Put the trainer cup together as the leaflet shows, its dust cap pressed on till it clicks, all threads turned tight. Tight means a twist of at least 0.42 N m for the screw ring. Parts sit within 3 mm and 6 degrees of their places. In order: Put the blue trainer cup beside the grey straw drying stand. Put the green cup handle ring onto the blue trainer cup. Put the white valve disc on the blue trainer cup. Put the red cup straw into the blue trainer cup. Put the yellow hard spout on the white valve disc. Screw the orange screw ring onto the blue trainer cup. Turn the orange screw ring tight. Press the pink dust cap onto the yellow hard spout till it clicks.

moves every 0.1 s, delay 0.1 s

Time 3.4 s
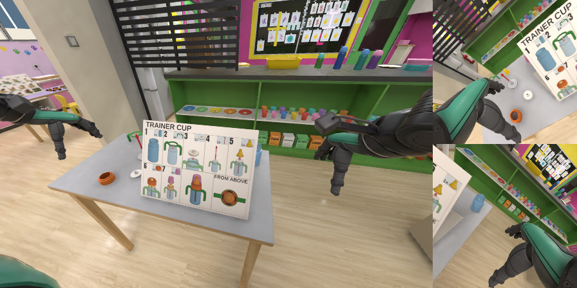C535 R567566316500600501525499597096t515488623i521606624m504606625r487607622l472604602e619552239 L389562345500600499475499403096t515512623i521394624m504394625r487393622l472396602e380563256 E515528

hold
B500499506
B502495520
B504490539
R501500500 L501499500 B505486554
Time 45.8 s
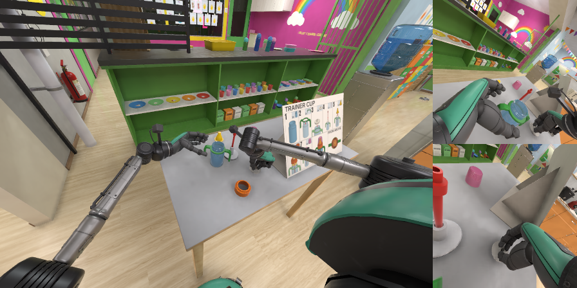C540 R549614355500600500585500553006t515536624i524558625m506558625r490540561l479539555e601558299 L494595362595530501501500400088t515505625i521402625m504402626r488401622l473403606e436583254 E473533

R496487498500498500500 L511509499e499497502
R491482496500495500500r500501497l500501498 L514512500e501497503
R485479494500491500500 L517515499e505498504
R478476491500487500500 L518514500e506498504
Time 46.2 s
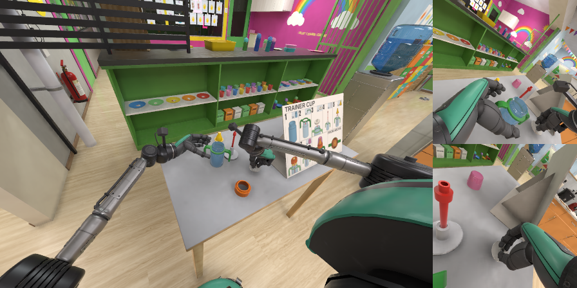C540 R547608354500600500582500557006t515536624i523558625m506558625r490540558l479540553e601557299 L499599362595530501501500400088t515505625i521402625m504402626r488401622l473403606e436582255 E473533

R472474490500483501500r499501499l500501499 L517513500e505497504
R468474490500481500500 L513510500t500495500i500506500m500505500r500506500l500514503e504497504
R468474492500481500500 L509507500t500489500i500511500m500511500r500511500e503497503
R468474496500481500500r500502499l500501499 L505504500t500489500i500512500m500511500r500512500l500512502e501498502
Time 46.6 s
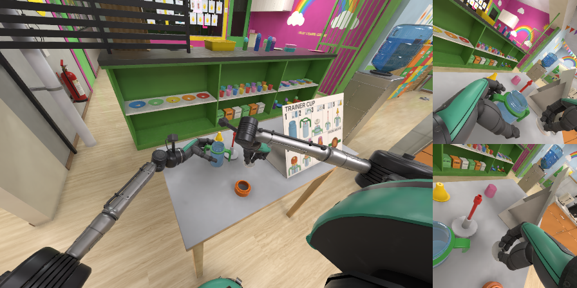C540 R536598350500600500567500574006t515536624i523558625m506558625r490541557l478541552e598558302 L505603363596530501501500400082t515502625i521405626m504404626r488404622l473411608e438581257 E473533

R469474500499481500500 Lt500490500i500512500m500512500r500512500l500507501e499498502
R469475504499480501500 Lt500490500i500512500m500512500r500512500l500505500
R470477508500480501500 Lt500490500i500510500m500511500r500506500
R472480512500480501500 Lt500502500i500499500m500506500r500505500
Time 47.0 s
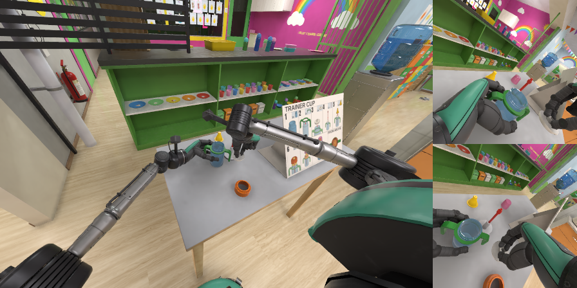C540 R523588350500600500544500590006t515536624i523558625m506558625r490543556l478542551e592558307 L506604363596530501501500400056t515491625i521419626m504419626r488420622l473421609e438580257 E473533

R473483516500481500500 Lt500498500i500501500m500500499r500503500
R474487519500482500500 L500500499t500492499i500503499m500500499
R476493520501483501500 L500501499t501485499i500507499m500501499
R481499518501485501500 L500502499e497498501
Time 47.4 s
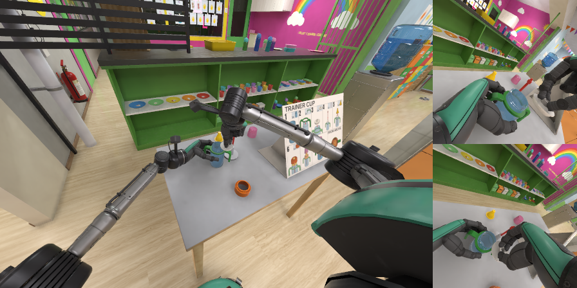C540 R514582356501600499523501597006t515536624i523558625m506558625r490543556l478542551e587559310 L506604362595530501501500400057t515491625i521420625m504420625r488422622l473422609e438580257 E473533

R487505515501489501500 L500503499t500486499i500508500m500505500l500503500e496497502
R492507510500494500500 Le496497502
R496507505500497500500t500511497i499494498 L500503499m500505499
R499504501 L500503499t499486499
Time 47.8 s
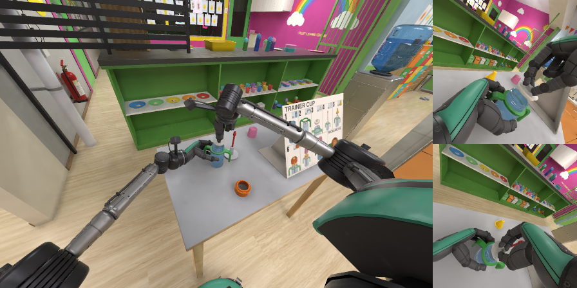C540 R507583362501600500506500600006t515536624i523558625m506558625r490543556l478542551e584560312 L506605362596529502501501400055t516490625i522420626m504420626r488422622l473424609e436579258 E473533

R501502500
hold
hold
hold
R500501500
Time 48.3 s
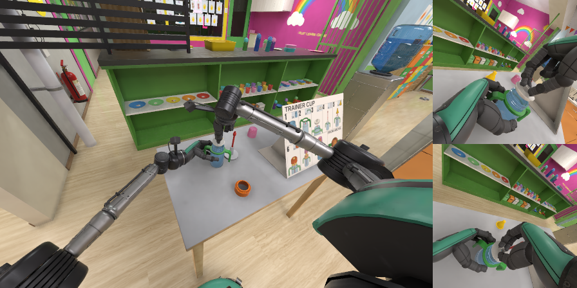C540 R507584362500600500506500600006t515536624i524558625m506558625r490543556l478542551e584560312 L506605362596529502501501400055t516490625i522420626m504420625r488422622l473425609e436579258 E473533

R500503500
R501504499
R501505499
R500505500
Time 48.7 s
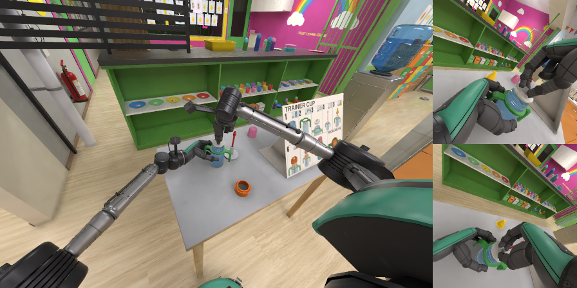C540 R508585362500600500506500600006t515536624i524558625m506558625r490543556l478542551e585560311 L506605362596529502501501400055t516490625i522420626m504420625r488422622l473425609e436579258 E473533

R500505500
R500505500
R500505500 Lt497486499
R500505501
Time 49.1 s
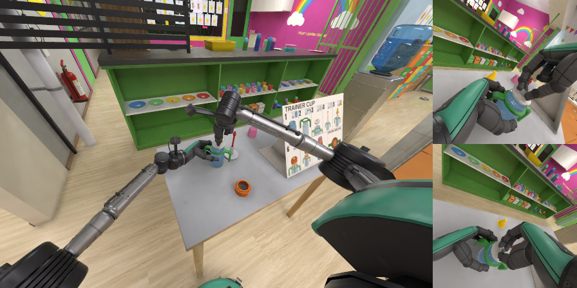C540 R508587362500600500506500600006t515536624i524558625m506558625r490543556l478542551e585560311 L506605362596529502501501400055t516490625i522420626m504420625r488422622l473425609e436579258 E473533

R500505500
R500504500
R500500500 L500500500500500500500
hold
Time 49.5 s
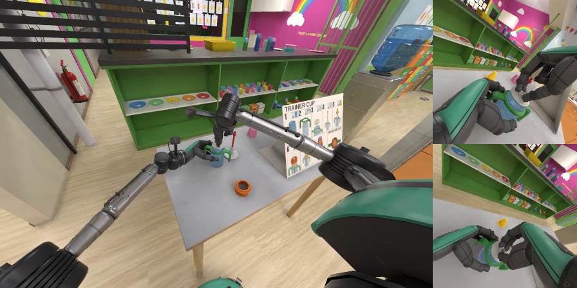C540 R508588362500600500506500600006t515536624i524558625m506558625r490543556l478542551e585561311 L506605362596529502501501400055t515490625i522420626m504420625r488422622l473425609e436579258 E473533

hold
hold
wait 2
R500500500500499500500t501511496i499495498
Rt500505499i500498500m500497499
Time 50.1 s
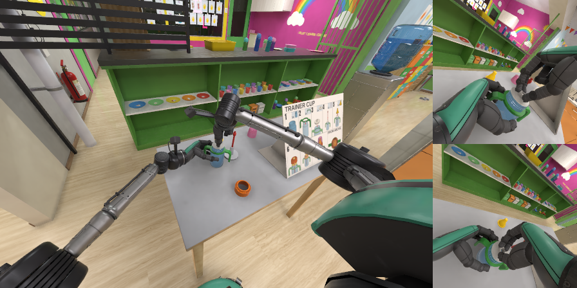C540 R508588362500600500505500600006t515536624i524558625m506558625r490543556l478542551e585561311 L506605362596529502501501400055t515490625i521420626m504420625r487422622l473425609e436579258 E473533

Rt500499500i500501500m500501500
R500500500500501500500i500501500
R500499500t500498500i500502500m500502500
R500497501t500498500i500502500m500502500
R501491502500499501500t500496500i500504500m500504500
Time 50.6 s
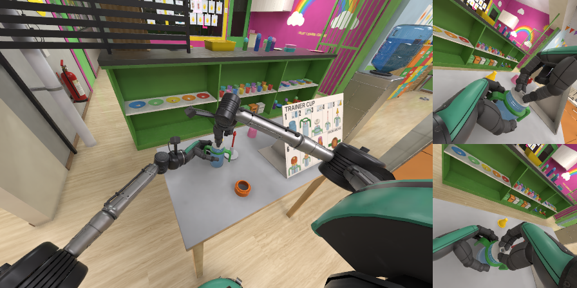C540 R508588362500600500506500600010t515534625i524559625m506559626r490543556l478542551e585561311 L506605362596529502501501400055t515490625i521420626m504420625r487422622l473425609e436579258 E473533

R504486504501497501500t500498500i500502500m500503500r500499502l500499501
R510482509501494500500t500495500i500505500m500505500r500500504l501497503
R516482514501490500500i500503500r500499504l500499504
R523484521502486500500r500498506l500499503
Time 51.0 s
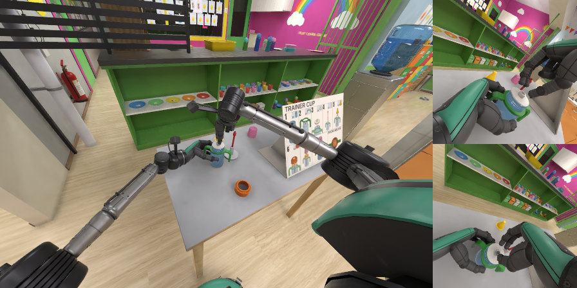C540 R509584364500600501502499600017t515531625i524563625m506563626r490542558l478541552e587559311 L506605362596529502501501400055t515490625i521420626m504420625r487422622l473425609e436579258 E473533

R528488524503483501500r500498505l501499506
R529492523503483501500r500499504
R526494519502485501500
R519496513502489500500r500500502 Li499509499r501503499
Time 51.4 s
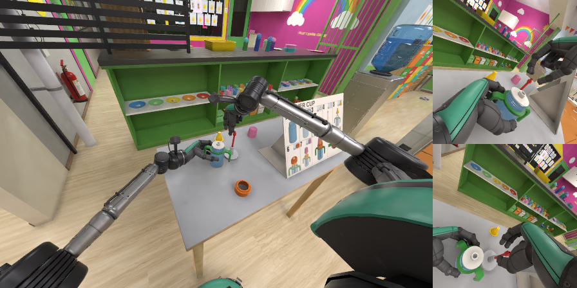C540 R519578373499600504480496598022t515528624i524565625m506566626r490540564l479539558e597552306 L506605362596529502501501400055t515490625i521420626m504420625r487422622l473425609e436579258 E473533

R512497508501493500500
hold
R501500502500499501500
hold
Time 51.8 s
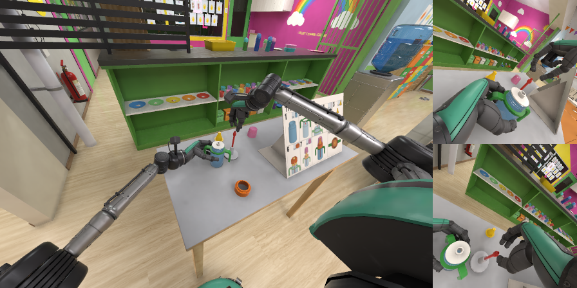C540 R525577377499600505469495595023t515528624i524565625m506566626r490540566l479539559e601549303 L506605362596529502501501400055t515490625i521420626m504420625r488422621l473425609e436579257 E473533

R500500500
hold
R500501500
R501505500
R501511500500500499500t500506500i500495500m500494500
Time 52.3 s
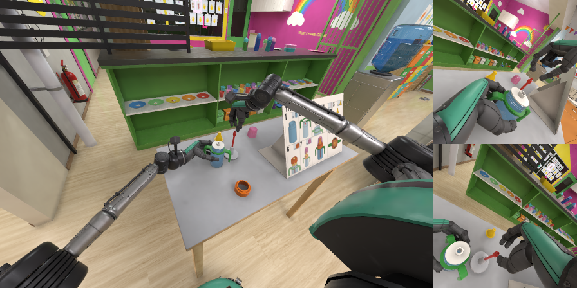C540 R525577377498600505469494595023t515528624i524565625m506566626r490540566l479539559e602549302 L506605362596529502501501400055t515490625i521420626m504420625r488422621l473425609e436579258 E473533

R501517499
R500518500i500495500m500494500
R501514500t500505500i500495500m500494500
R500509500t500505500i500495500m500494500
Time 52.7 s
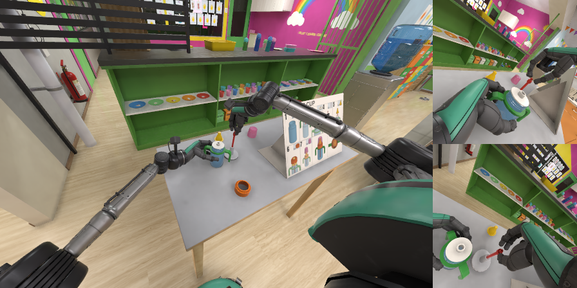C540 R525583377499600505469495595012t515533625i524561625m506560626r490540566l479539559e602550302 L506605362596529502501501400055t515490625i521420626m504420625r488422621l473425609e436579257 E473533

Rt500505500i500495500m500494500
Rt500503499i499499500m500498499
Rt501509497i499497499m499497498r500500499l500501499
Rt502514495i498495498m499495497r500500497l500500497
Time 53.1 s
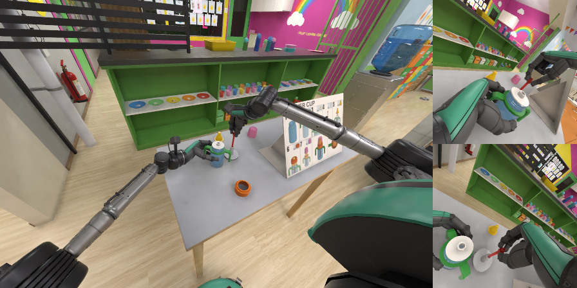C540 R525585377499600505469495595007t515535625i524557626m507556626r490540566l479539559e602550301 L506605362596529502501501400055t515490625i521420626m504420625r488422621l473425609e436579258 E473533

Rt501511496i499495498m500495497l501500497
R500498500r500500497l501500497
R500495500t501509497i499494498r500500497l501501497 Li499508499m501504500r500501500
R500489500
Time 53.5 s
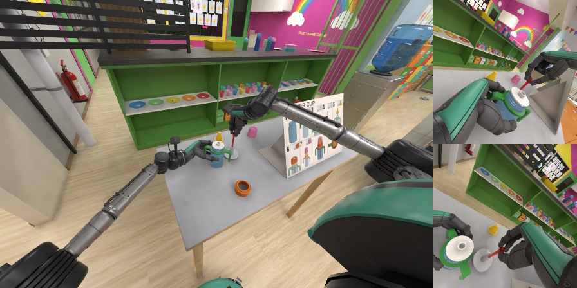C540 R525585377499600505469495595005t515536624i524558626m506556625r490540563l479539556e602550301 L506605362596529502501501400055t515490625i521420626m504420625r488422621l473425609e436579258 E473533

R500484500r500500497l500500498
R499478499500499500500i498494498r500500497l500500498
R498473498500498500500
R495469496500496500500
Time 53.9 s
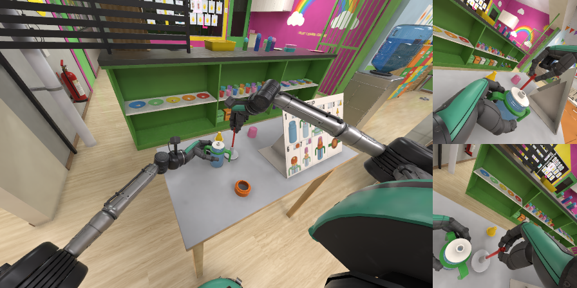C540 R525578376499600505468495595005t515536624i524558626m507556625r490540559l479540553e602549302 L506605362596529502501501400055t515490625i521420626m505420626r488422621l473425609e436579258 E473533

R491469493500493500500r500501498l500501499
R485469489500489500500e494495507
R481469485500485500500
R478471482499482500500t501509497m499497498r499501499l500501499
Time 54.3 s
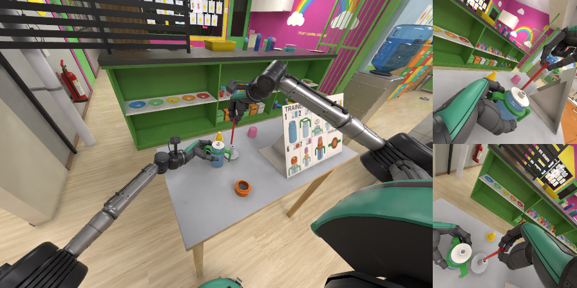C540 R521567374498600505460494592005t515536624i524558626m507556625r490541557l479541552e600548304 L506605362596529502502501400055t515490625i521420626m505420626r488422621l473425609e436579258 E473533

R476475481499481500500
R477481482499482500500
R481486484500485500500t501510497m500496499r500502499
R486491488500488501500
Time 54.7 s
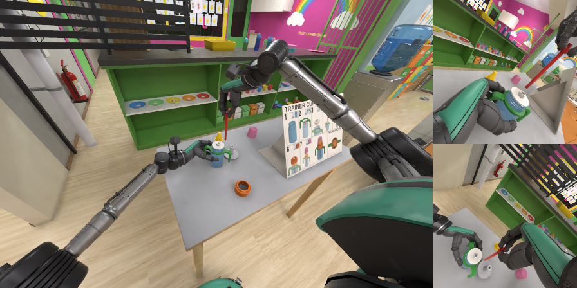C540 R512557366498600504439495579005t515537624i524558626m506556625r490542556l478542551e596548308 L506605362596529502501501400055t515490625i521420626m505420626r488422621l473425609e436579258 E473533

R490496491500492501500i499493497
R495499496499495500500t502511497m500495498
R497501498t502511496
Rt502512496
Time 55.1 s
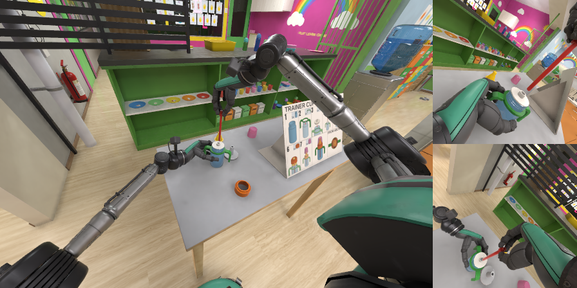C540 R508555362497600504429495570005t514536624i524557625m506556625r490543556l478542551e593548310 L506605362596529502501501400055t515490625i521420626m505420626r488422621l473425609e436579258 E473533

hold
Ri498493497
Rt502512496
Rm500494497
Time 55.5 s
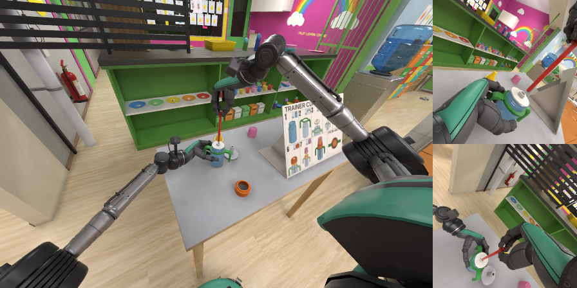C540 R508555362497600503429495570005t514537624i524557625m506556625r490543556l478542551e593548310 L506605362596529502501501400055t515490625i521420626m505420626r488422621l473425609e436579258 E473533

Ri498492498
hold
R500501501
hold
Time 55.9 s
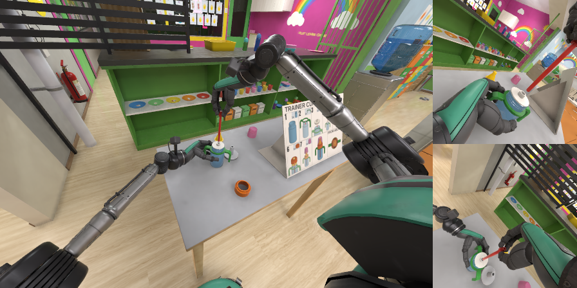C540 R508555362497600503429495570005t514537624i524558625m507556625r490543556l478542551e593548310 L506605362596529502501501400055t515490625i521420626m505420626r488422621l473425609e436579258 E473533

R500502501
R501503502
R501505502
R500505501
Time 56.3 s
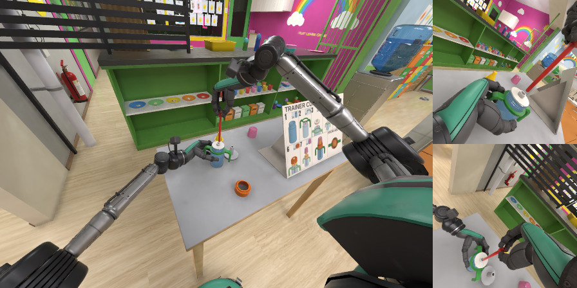C540 R508556363497600503429495570005t514537624i524558626m507556625r490543556l478542551e593549310 L506605362596529502501501400055t515490625i521420626m505420626r488422621l473425609e436579258 E473533

R500505500
R500505500
R500506500
R500506500
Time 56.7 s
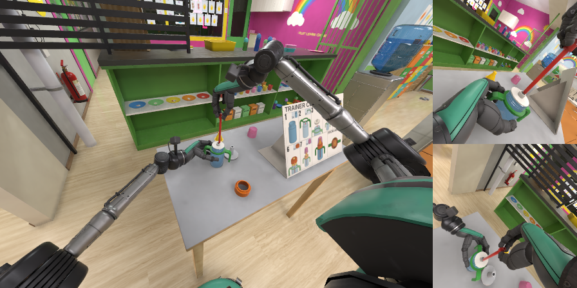C540 R508558363497600504429495570005t514537624i524557626m507555625r490543556l478542551e594549309 L506605362596529502501501400055t515490625i521420626m505420626r488422621l473425609e436579258 E473533

R500500500500500500500 L500500500
hold
hold
hold
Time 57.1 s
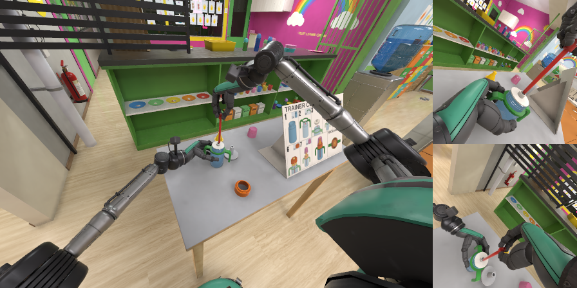C540 R508558363497600504429495570005t514537624i524558626m507555625r490543556l478542551e594549309 L506605362596529502501501400055t515490625i521420626m505420626r488422621l473425609e436579258 E473533

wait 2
R500499500
R500497500i498492497m499495498
R500495500
R500493500
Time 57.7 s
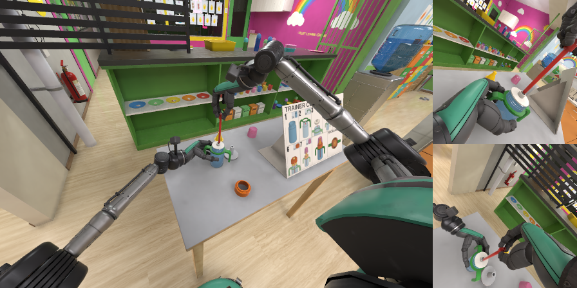C540 R508558363497600504429495570005t514537624i524558626m506555625r490543556l478542551e594549309 L506605362596529502501501400055t515490625i521420626m505420626r488422621l473425609e436579258 E473533

R500494500 Lt499486499i501508499m499505499
R500495500
R500497500
hold
